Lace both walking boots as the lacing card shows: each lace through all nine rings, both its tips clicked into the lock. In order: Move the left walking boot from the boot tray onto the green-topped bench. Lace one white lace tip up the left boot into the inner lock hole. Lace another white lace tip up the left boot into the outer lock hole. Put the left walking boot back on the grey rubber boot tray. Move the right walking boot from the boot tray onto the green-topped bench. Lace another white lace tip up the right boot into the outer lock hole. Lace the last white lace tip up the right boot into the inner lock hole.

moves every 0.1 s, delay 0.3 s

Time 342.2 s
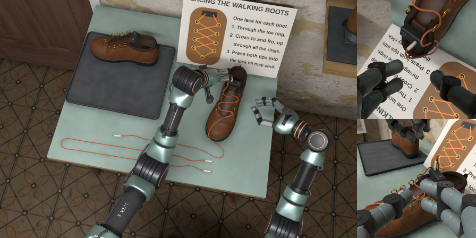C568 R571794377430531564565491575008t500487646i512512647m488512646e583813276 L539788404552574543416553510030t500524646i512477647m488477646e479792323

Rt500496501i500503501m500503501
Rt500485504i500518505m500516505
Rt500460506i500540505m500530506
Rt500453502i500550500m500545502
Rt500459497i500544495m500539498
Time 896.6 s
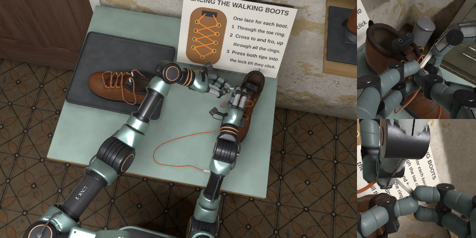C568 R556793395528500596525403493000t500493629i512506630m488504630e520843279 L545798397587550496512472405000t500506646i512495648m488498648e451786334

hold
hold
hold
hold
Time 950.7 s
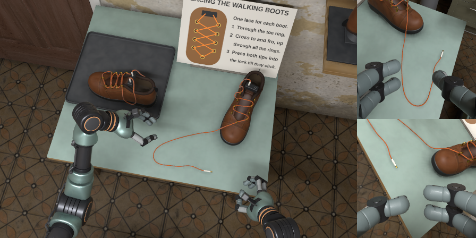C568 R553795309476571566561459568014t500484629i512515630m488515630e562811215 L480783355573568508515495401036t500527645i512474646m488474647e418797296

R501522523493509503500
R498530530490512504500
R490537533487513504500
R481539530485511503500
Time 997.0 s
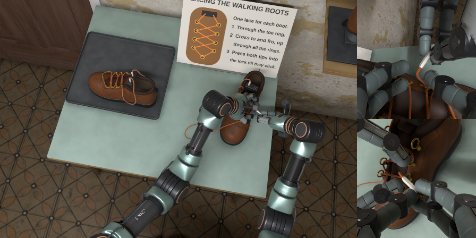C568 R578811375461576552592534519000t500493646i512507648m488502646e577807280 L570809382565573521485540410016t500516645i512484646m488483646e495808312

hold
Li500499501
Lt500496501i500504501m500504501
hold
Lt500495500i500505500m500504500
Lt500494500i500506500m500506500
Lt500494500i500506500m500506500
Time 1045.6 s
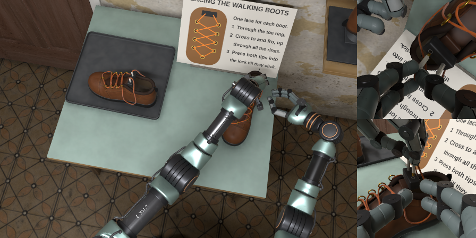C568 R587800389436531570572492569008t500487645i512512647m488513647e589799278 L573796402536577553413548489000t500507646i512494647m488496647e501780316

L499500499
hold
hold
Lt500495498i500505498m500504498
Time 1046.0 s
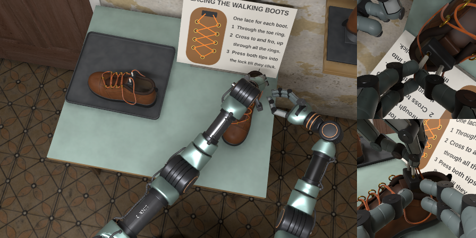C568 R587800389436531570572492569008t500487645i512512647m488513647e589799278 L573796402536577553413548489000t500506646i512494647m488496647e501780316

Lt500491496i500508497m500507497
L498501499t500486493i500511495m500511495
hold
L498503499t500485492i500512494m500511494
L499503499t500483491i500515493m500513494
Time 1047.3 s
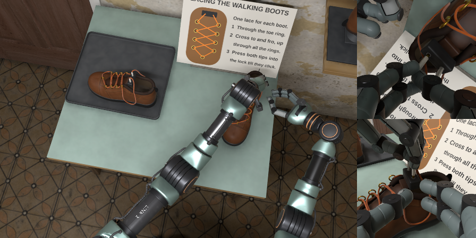C568 R587800389436531570572492569008t500487645i512512647m488513647e589799278 L573797402536577553413549489000t500503644i512495646m488501645e501781316

hold
hold
hold
hold
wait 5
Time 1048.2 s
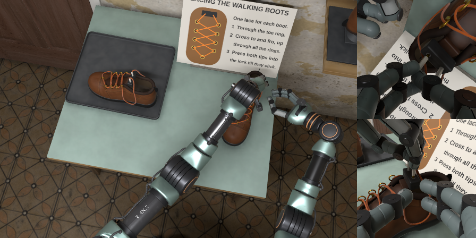C568 R587800389436531570572492569008t500487645i512512647m488513647e589799278 L573797402536577553413549489000t500503644i512495646m488501645e501781316

L498502499
hold
L498503499
L498505499
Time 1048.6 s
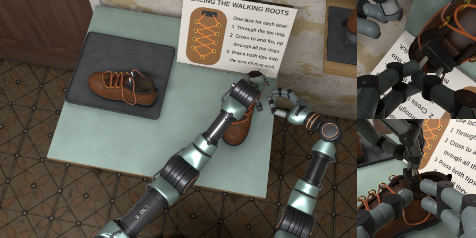C568 R587800389436531570572492569008t500487645i512512647m488513647e589799278 L573797402536577553413549489000t500503644i512495646m488501645e501781316

L498506500
L498507500
L498508500
L497510500
L497510500
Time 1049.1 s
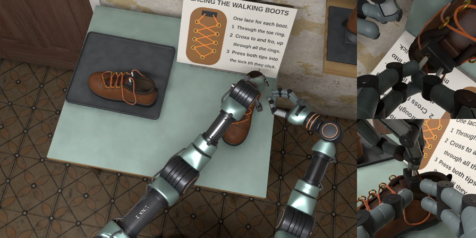C568 R587800389436531570572491569008t500487645i512512647m488513647e589799278 L573798402537576553413549490000t500503644i512495646m488501645e501781316

L497511500
L498511501
L498510501
L497509500
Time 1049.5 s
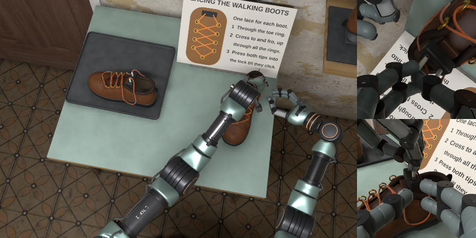C568 R587800389436531571572491569008t500487645i512512647m488513647e589799278 L573799402537576553413549490000t500503644i512495646m488501645e501783316

hold
hold
hold
L498507500
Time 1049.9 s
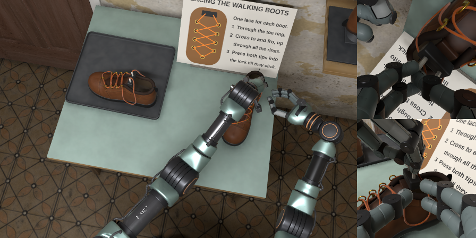C568 R587800389436531571572491569008t500487645i512512647m488513647e589799278 L573799402537576553414549490000t500502644i512495646m488501645e501783316

L498506500
L498504500
L498501499
L498500499
L498498499
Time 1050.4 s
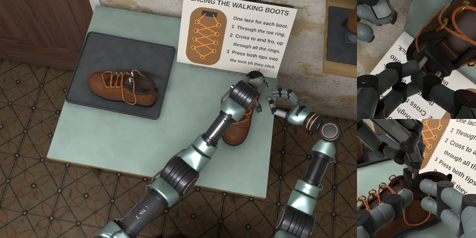C568 R587800389436531570572492569008t500487645i512512647m488513647e589799278 L573799402537576553413549490000t500502644i512495646m488501645e501783316

L498498498
hold
L498498499t500481488i500519490m500514492
Lt500486492i500514493m500509495
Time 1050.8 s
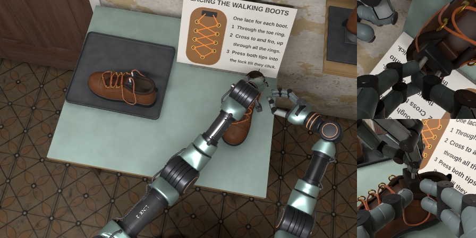C568 R587800389436531570572492569008t500487645i512512647m488513647e589799278 L573799402536577553413548489000t500503644i512495646m488501645e501782316

L498498499t500490495i500511495m500506497
hold
hold
hold
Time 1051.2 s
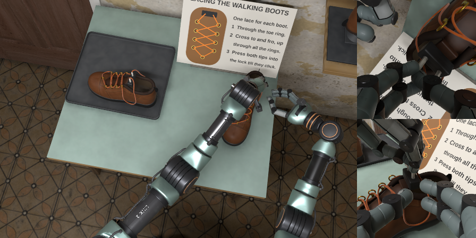C568 R587800389436531570572492569008t500487645i512512647m488513647e589799278 L573799402536577553413548489000t500503644i512495646m488500645e501782316

Lt500492496i500509496m500504498
Lt500494497i500508497m500503498
Lt500495498i500507498m500502499
Lt500496499i500506498m500501500
Lt500497499i500506498
Li500505498
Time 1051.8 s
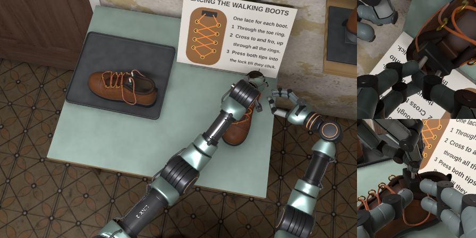C568 R587800389436531570572492569008t500487645i512512647m488513647e589799278 L573799402536577553413548489000t500503644i512494647m488500645e501782316

Lm500500499
Lt500500499i500503498m500498500
Lt500505500i500499499m500493500
Lt500508501i500496500m500490501
Lt500508501i500495500m500488502
Lt500509502i500496500m500488503
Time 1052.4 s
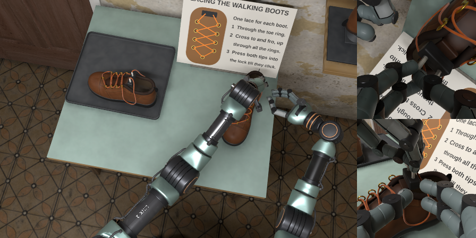C568 R587800389436531570572492569008t500487645i512512647m488513647e589799278 L573799402536577553413548489000t500504644i512494647m488500645e501782316

Lt500509503m500488503
Lt500503501i500499500m500497501
Lt500499500m500501500
R499498495 L497497497
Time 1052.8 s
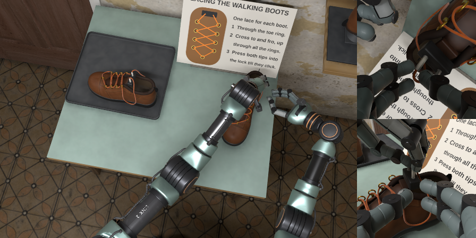C568 R587800389436531570572492569008t500487645i512512647m488513647e589799278 L573799402536577553413548489008t500513646i512489647m488488647e501782316

R500496491 L496495495i500501500
R501494484 L494493493
R502492479 L491492491t500504500i500496500m500496500
R503493475 L488491490t500512500i500488500m500488500
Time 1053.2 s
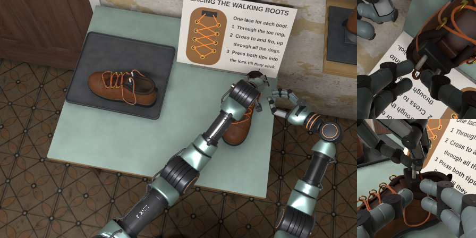C568 R587800388436532570572492569008t500487645i512512647m488513647e589801277 L572798401536577553413548489007t500513646i512489647m488488647e501783316

R503492475 L486491489t500511500
R503492474 L485490489499501500500
R503491475 L485488490498502499500
R502492478 L488485493496503498500
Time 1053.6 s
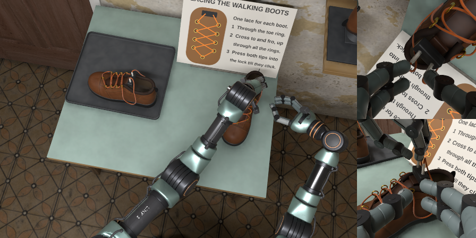C568 R588798380437532571572491569008t500487645i512512647m488513647e590808274 L569795398536577553413548489020t500519646i512483647m488482647e501787315

R501494483 L490485496495504498500
R500496490 L493488498496504498500
R500498495 L496492498497502498500
hold
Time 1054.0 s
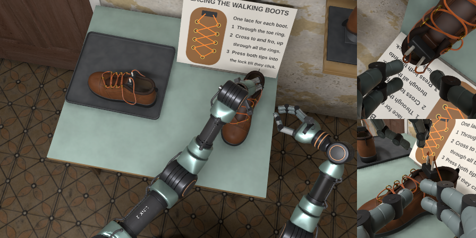C568 R590794370437532571572491569008t500487645i512512647m488513647e593815267 L563789395540578548414550491030t500524646i512477647m488477647e499789316

hold
hold
hold
hold
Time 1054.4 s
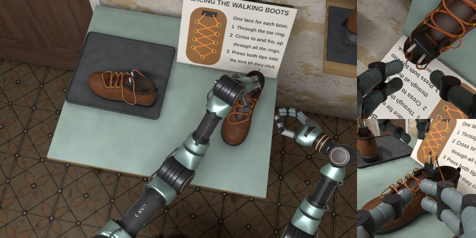C568 R590794368436531570572492569008t500487645i512512647m488513647e594816267 L563788395542579545414551491030t500524646i512477647m488477647e498788318

hold
L499499500
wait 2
L499499499
hold
R499498498t500496500i500504500m500504500 L498499499t500504500i500496500m500497500
R503495493501500498500t500487500i500512500m500512500 L491498502498497496500t500512500i500488500m500488500
R509492486502501495500t500479500i500520500m500520500 L482497506496494491500t500520500i500480500m500480500
R517486475503502490500t500475500i500525500m500525500 L468496512493488484500t500525500i500475500m500475500
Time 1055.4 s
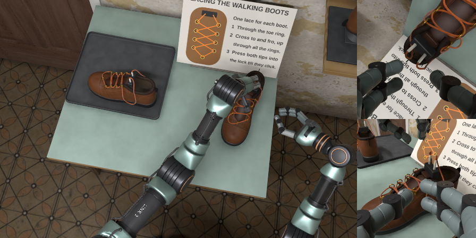C568 R590794368436531570572492569008t500487645i512512647m488513647e594816267 L563788395542579545414551491030t500524646i512477647m488477647e498788318

R522481465504503486500t500473500i500528500m500527500 L457495516490483479500t500526500i500473500m500473500
R522479457505503482500t500473500i500528500m500528500 L448493516488481475500t500525499i500473499m500475499
R519479452505503480500t500471499i500528499m500527499 L445491512487482474500t500522500i500479500m500476499
R514481448503503478500t500476500i500523500m500523500 L443490505487483475500t500514500i500487500
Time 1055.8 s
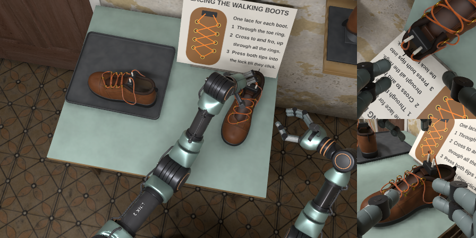C568 R594791363440534572572485567045t500468646i512530647m488530647e597816263 L556787398547576544422560480067t500543646i512459647m488459648e493791321

R510483446502502477500t500486500 L443489498487484476500i500492499
R504488449502502477500t500494500i500510499m500510499 L446489489487486478500t500505499
R500492455501501479500t500495499 L449489481487488479500t500503500
R498495466500500485500t500497499 L452491472486490482500t500501500
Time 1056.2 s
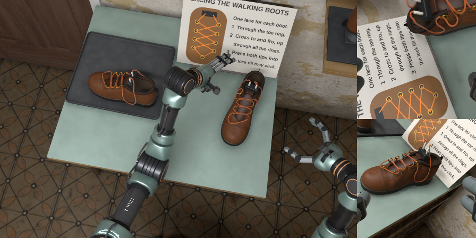C568 R602783340458548577566458562120t500430646i512567647m488567647e611817247 L532783405562565545461575446126t500572646i512429647m488427647e471804329

R498497480500500491500 L457493465486492485500i500499500
R499499491 L464496458486494488500
L470499453486496491500
L477502453486498494500
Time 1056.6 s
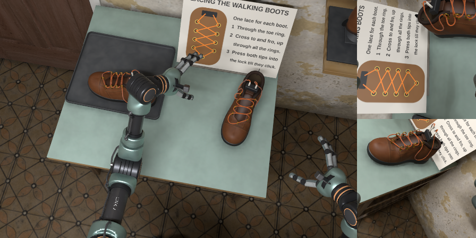C568 R602780324473556578554442561126t500425645i512573646m488573647e618815237 L511779397571556544491569428126t500575646i512427646m488426647e448812330

L482504455487500496500
L489504467490500498500
L493502479494500499500
L497500490
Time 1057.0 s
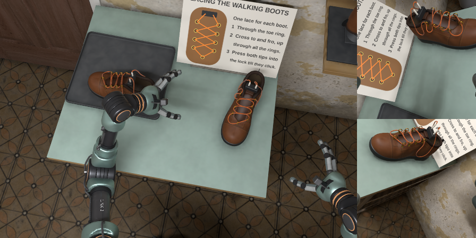C568 R602780323474557578553441561126t500425645i512574646m488573647e618815237 L500779381574555539502555417126t500575646i512426646m488426647e432815327

L499499497499501500500
hold
hold
hold
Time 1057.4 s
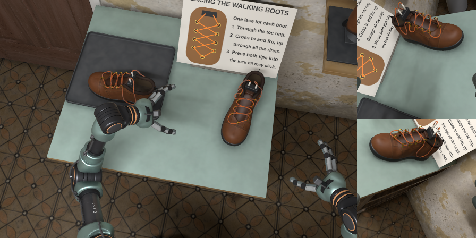C568 R602780323474557578553441561126t500425645i512574646m488573647e618815237 L496780371575558533503547412126t500575646i512426646m488426647e422815325

hold
R500499498
R501499499
R501499499
hold
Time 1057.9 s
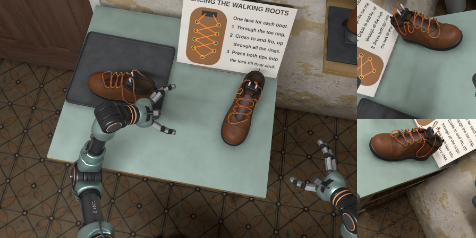C568 R602780323474557578553441561126t500425645i512574646m488573647e618815237 L496780371575558532503546411126t500575646i512426646m488426647e422814325

hold
hold
hold
hold
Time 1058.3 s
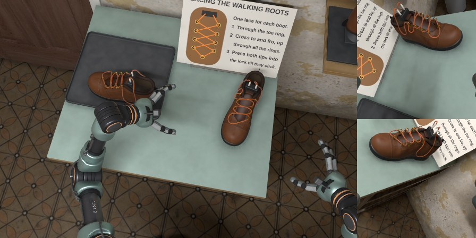C568 R602780323474557578553441561126t500425645i512574646m488573647e618815237 L496780371575558532503546411126t500575646i512426646m488426647e422814325

hold
hold
hold
hold
